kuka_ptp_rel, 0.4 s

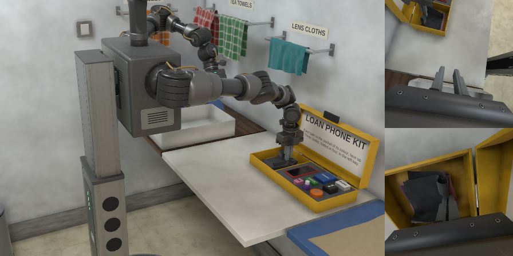R joints 83 -9 -136 32 -55 31 -127, 667 -106 822, 3 0 -100, 100 1 3, 3. L joints 112 48 -120 117 -43 18 -106, 480 201 1031, 1 -50 -87, -100 -1 0, 22. Torso joints 770. Base. Camera -403 -1389 1648, 39 83 -39, 90 -43 1

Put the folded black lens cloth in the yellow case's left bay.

R: GRIP(21.6)
